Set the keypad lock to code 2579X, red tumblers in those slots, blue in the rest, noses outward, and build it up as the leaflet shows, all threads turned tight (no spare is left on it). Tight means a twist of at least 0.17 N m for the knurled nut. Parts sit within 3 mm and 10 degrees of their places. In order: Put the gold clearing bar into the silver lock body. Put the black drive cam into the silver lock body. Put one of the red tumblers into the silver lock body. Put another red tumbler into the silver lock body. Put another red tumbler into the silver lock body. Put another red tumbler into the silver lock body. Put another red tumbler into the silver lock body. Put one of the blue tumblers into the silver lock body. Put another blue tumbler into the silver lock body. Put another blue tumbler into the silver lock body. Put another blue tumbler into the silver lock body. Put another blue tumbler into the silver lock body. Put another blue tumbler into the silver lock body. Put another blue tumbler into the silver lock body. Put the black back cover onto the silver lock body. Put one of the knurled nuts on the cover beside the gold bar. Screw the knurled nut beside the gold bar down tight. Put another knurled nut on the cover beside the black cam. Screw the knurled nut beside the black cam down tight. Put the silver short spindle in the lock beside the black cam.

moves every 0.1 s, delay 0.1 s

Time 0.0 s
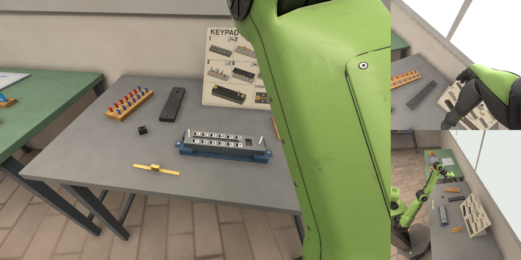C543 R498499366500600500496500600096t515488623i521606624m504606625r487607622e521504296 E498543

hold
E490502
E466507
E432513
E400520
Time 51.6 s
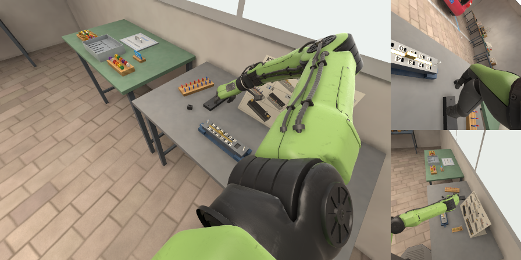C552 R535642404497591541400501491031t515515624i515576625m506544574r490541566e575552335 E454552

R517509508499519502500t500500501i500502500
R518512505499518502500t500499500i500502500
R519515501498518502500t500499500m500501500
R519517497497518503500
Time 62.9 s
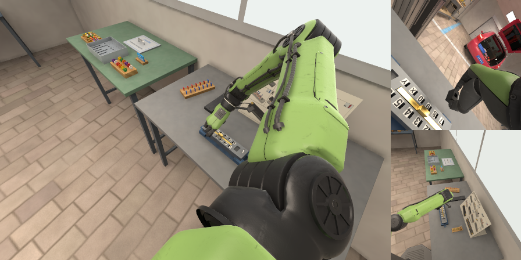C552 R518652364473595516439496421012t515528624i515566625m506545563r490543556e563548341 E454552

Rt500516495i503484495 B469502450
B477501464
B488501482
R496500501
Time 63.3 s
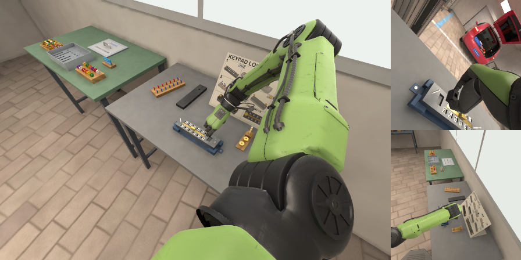C552 R518652364473595516439496421012t514528624i516566625m506545563r490543556e561548343 E454552

hold
hold
hold
Rt503516496
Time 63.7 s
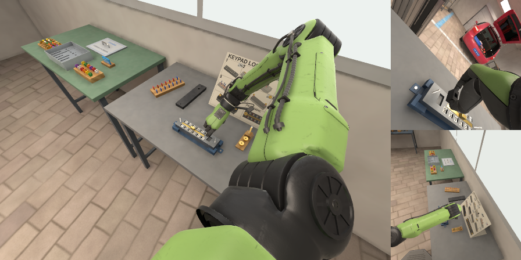C552 R518652364473595516439496421012t514528624i516566625m506545563r490543556e564548341 E454552

hold
hold
B500500500
R498499501500502500500
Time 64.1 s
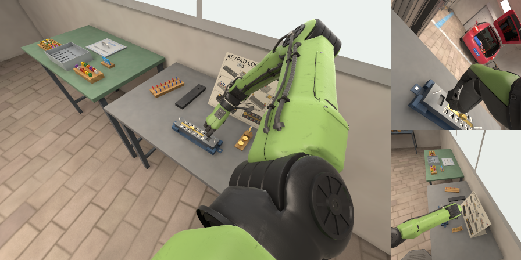C552 R518652364473595516439496421012t515528624i516566625m506545563r490543556e564548341 E454552

R498499501500504501500
hold
hold
R499500500500500500500
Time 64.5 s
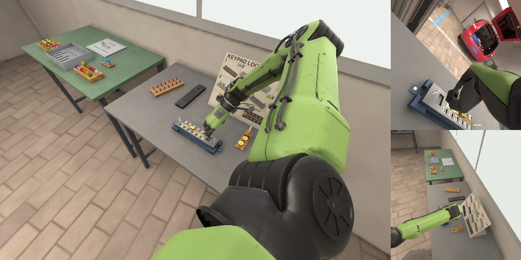C552 R517651364473595517436495423012t515528624i516566625m506545563r490543556e565548341 E454552

R499505500e500505500
R499513500e500513500
R500519500e500519500
R500520501e500520500
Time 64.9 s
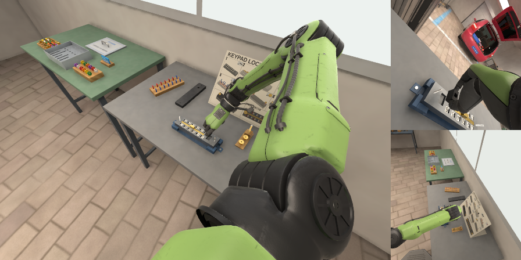C552 R517651364473595517436496423012t515528624i516566625m506545563r490543556e565547341 E454552

R500515501e500515500
hold
hold
hold
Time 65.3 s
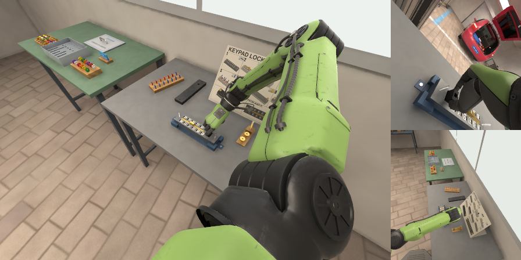C552 R517651364473595517436495423012t515528624i516566625m506545563r490543556e565548341 E454552

R500500499
hold
hold
R500501499
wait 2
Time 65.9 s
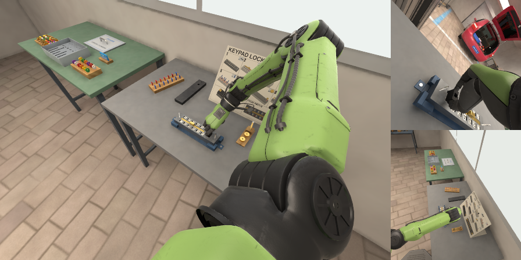C552 R517652364473595517436496423012t515528624i516566625m506545563r490543556e565548341 E454552

R500500500
R500501500
R500503500
R500504500t503516495
hold
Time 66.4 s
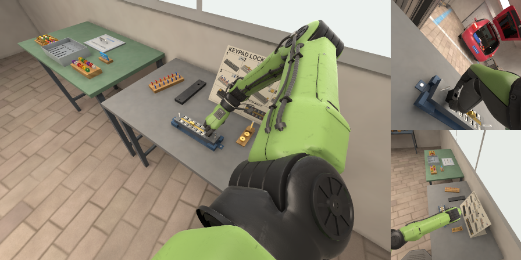C552 R517652364473595517436496423012t515528624i516566625m506545563r490543556e565548341 E454552

hold
hold
R500502499
R500504500
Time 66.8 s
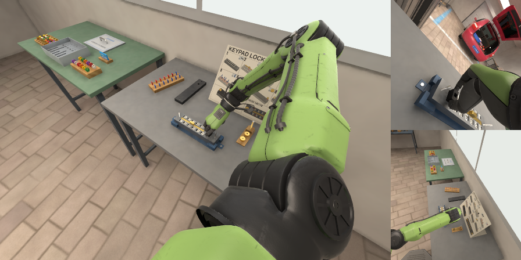C552 R518652364473595517436496423012t516528624i516566625m506545563r490543556e565548341 E454552

R500504500
hold
hold
Rt502510498i501490498
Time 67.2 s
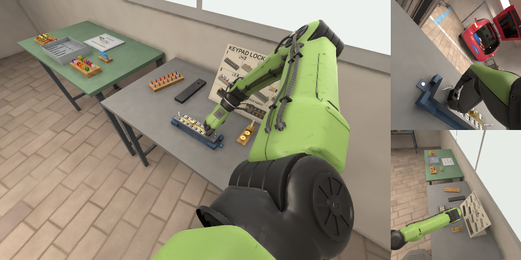C552 R517652364473595517436496423012t515529624i516566625m506545563r490543556e565548341 E454552

Rt500502500i500498500
Rt500499500i500501500
Rt500497500i500502500
Rt501496500i501503500
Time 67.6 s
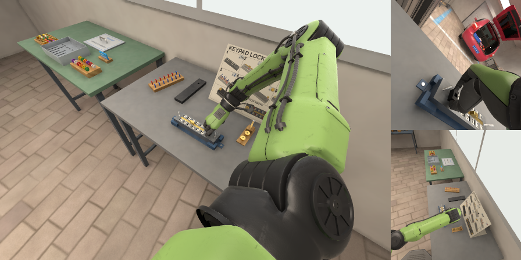C552 R517652364473595517436496423014t514528624i515568626m506545563r490543556e565548341 E454552

Rt501492500i500505499m500499502r500499502
Rt501488501i500507500m500499505r500499505
Rt501488501i499505500m500500506r500499505
Rt501490500m500500506r500499506
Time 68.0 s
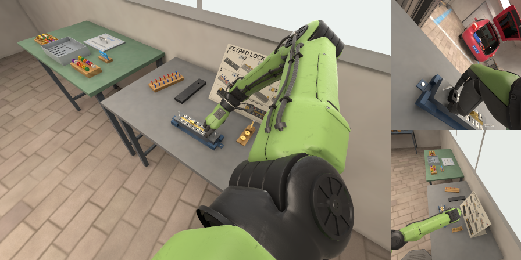C552 R517652364473595517436496423024t514521624i516575625m506544566r490542559e565548341 E454552

Rt501497500m500500506r500499505
Rt500502500m500499505r500499504
hold
hold
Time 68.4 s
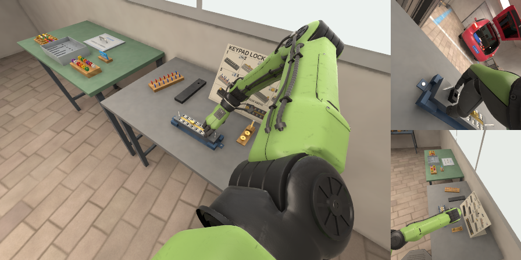C552 R518652364473595517436496423030t515515624i515576625m506544573r490541565e565548341 E454552

R499498500t500501500r500500501
R499493500e500493500
R500484500501500500500e500485500
R500476499e501478500
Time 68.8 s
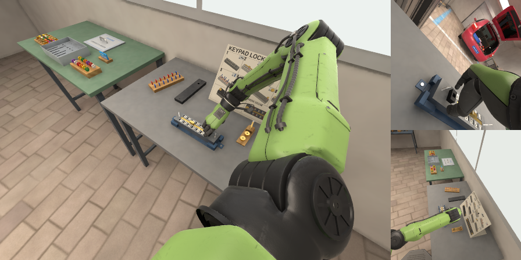C552 R517651364473595517436495423028t515517624i515576625m506543574r490540566e565549341 E454552

R500474498e501476500
R501475499e500477500
R501481499e500480500
R501489499e500489500
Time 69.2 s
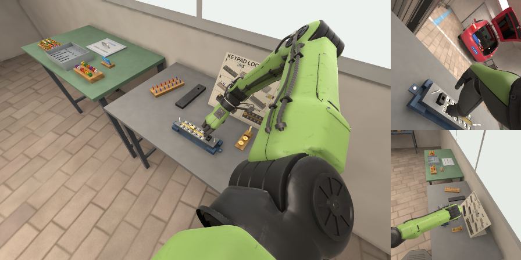C552 R517651364473595517436496423028t515517624i515576625m506543574r490540566e565550341 E454552

R500497499500500500500e500497500
hold
hold
hold
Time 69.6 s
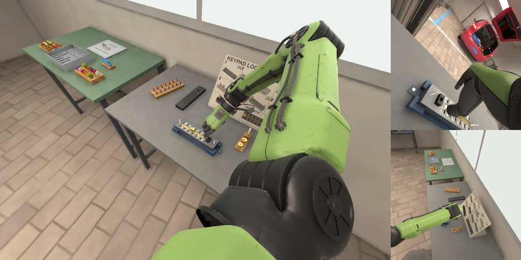C552 R518652364473595517436496423028t515517624i515576625m506543574r490540566e565549341 E454552

hold
B502500500
B508500499
B516500498
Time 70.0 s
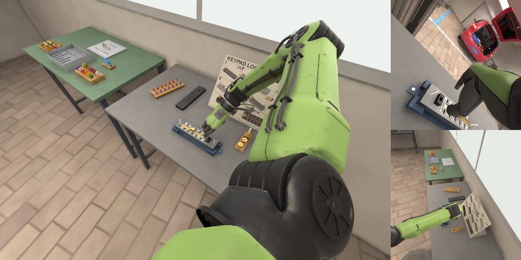C552 R517652364473595517436496423028t515517624i515576625m506543574r490540566e565549341 E454552

B524500496
B531500495
B538500494
B545500493
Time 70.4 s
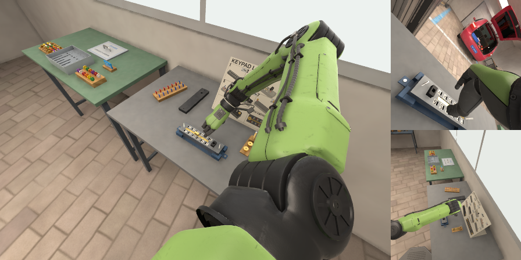C552 R517652364473595517436496423028t515517624i515576625m506543574r490540566e566549340 E454552

B551500493
B556499492
B561499492
B565499493
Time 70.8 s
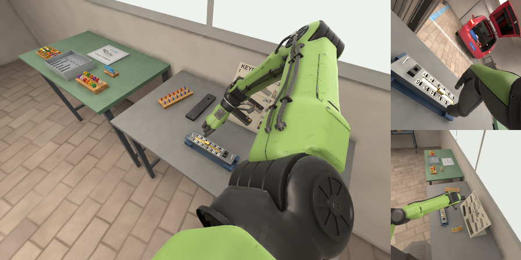C552 R517652364473595517436496423028t515517624i515576625m506543574r490540566e567549339 E454552

B568500494
B571499492
B573499491
B574499491
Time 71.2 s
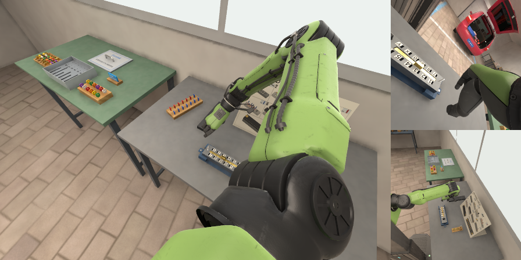C552 R518652364473595517436496423028t515517624i515576625m506543574r490540566e567549338 E454552

B574499492
B574499491
B572499492
B570500493
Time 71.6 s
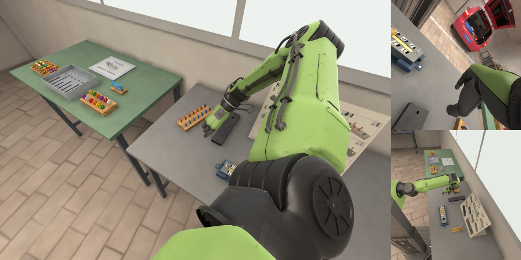C552 R518652364473595517436496423028t515517624i515576625m506543574r490540566e568549338 E454552

B567500493
B563500492
B558499492
B554500493
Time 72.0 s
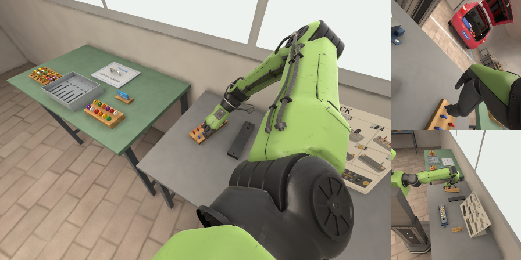C552 R518652364473595517436496423028t515517624i515576625m506543574r490540566e566549340 E454552

B548500495
B541500495
B535500495
B528500496
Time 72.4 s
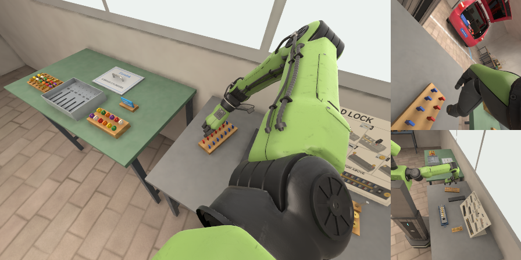C552 R518652364473595517436496423028t515517624i515576625m506543574r490540566e567548339 E454552

B520500497
B512500498
hold
hold
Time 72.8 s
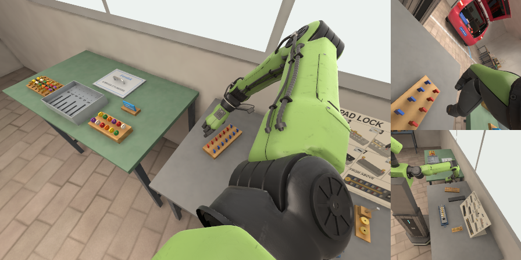C552 R518652364473595517436496423028t515517624i515576625m506543574r490540566e566548340 E454552

hold
R499500497498502499500t500508500i500492500 B500500500
R497501494495504497500t500512500i500488500
R496502491493506495500t500511500i501488500
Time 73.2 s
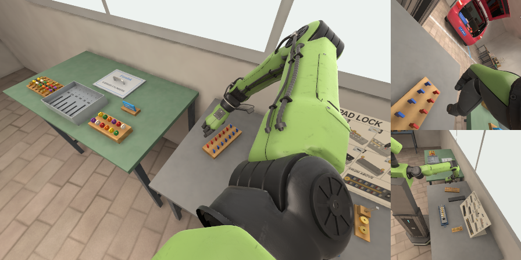C552 R517652363474595516435495424022t515521624i515572625m507543574r490540566e565549341 E454552

R496502488492508494500t500510500i500494500
R496502488492507495500t499503500i500495500
R497501490494505497500t500503500
R498501495497503498500t500502499i500496499
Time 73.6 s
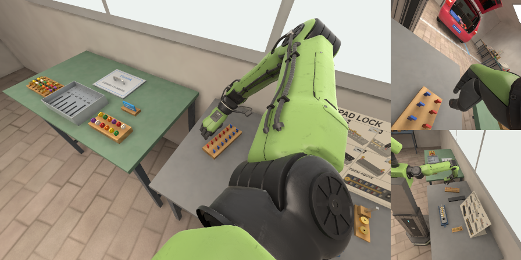C552 R516653359482598508428492431007t515531624i515563626m507543574r490540566e563548342 E454552

Rt501508498i502492498m500500498r500500498
Rt500501500i500501500m499500500r499500500
Ri499503501m500500501r500500501
Ri499504501r500500501
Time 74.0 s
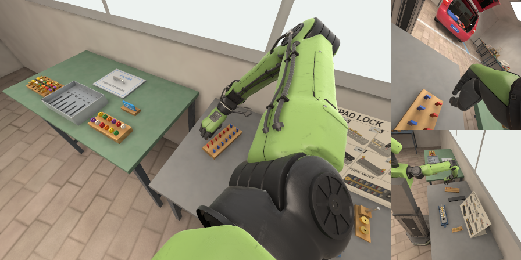C552 R516653358484599506426492433001t516535624i516558625m506543573r490540566e563548342 E454552

R502501499
R503502499
hold
R501500500
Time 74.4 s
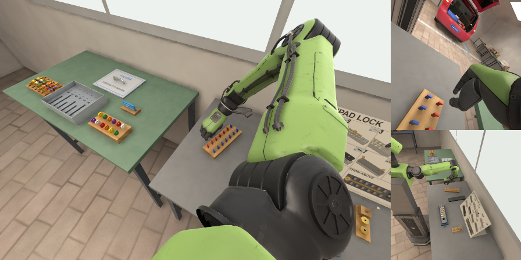C552 R517653357484598506426492433004t515533624i516560625m507543575r490540566e563548341 E454552

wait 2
R500501499
R500505499e501504500
R500513500e501513500
R500521500e500520500
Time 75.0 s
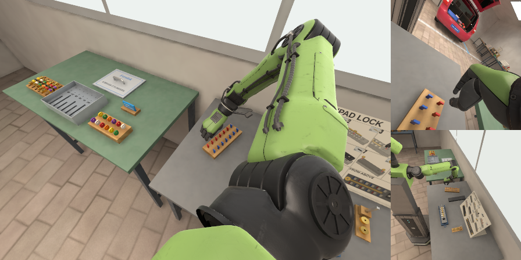C552 R517654357484598506426492433004t515533624i516560625m507543575r490540566e563548341 E454552

R499526501e500524500
R499527501e500523500
R499525500e500523500
R499519500e500521500
